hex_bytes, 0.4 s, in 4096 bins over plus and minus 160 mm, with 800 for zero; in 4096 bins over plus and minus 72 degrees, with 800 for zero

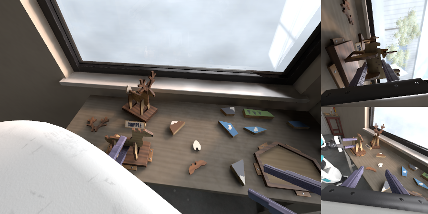R 267 390 104, -55 53 65, 76 0 64, 83. L -144 486 267, 29 -1 96, -3 -100 0, 54. Base. Head 35 46. Camera 589, 0 72 70, 100 0 0

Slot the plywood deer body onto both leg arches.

8008008008008008005A580283380D7F2804805787800800800800800
